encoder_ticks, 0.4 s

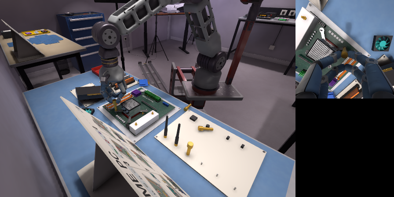R joints 57 31 85 1 63 37, 653 -511 77, 1 0 -100, -8 -100 0, 11, tips 19 -14 146, 18 14 146, -18 6 143, -18 -6 143. Torso joints 260. Base. Camera 1159 -365 439, -81 -1 -59, -1 100 -1
2697,2402,3015,2056,2769,2471,11,19,-14,146,18,14,146,-18,6,143,-18,-6,143,260,0,0,2048

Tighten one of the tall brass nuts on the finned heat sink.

2682,2392,3032,2053,2762,3070,0,18,-2,141,19,-5,138,-18,-3,138,-18,4,139,260,0,0,2048
